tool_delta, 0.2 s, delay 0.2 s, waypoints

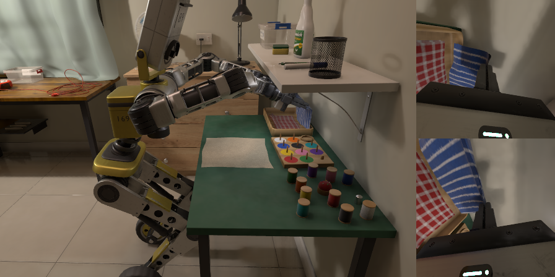R 400 363 1099, 92 40 -5, 40 -92 -2, 2. L 410 365 1288, 92 40 -5, 40 -92 -2, 2. Base. Camera 1212, -1 42 91, 100 3 0

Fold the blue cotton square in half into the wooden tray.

R501478497515500500498 L500478497515500500498 B500500500
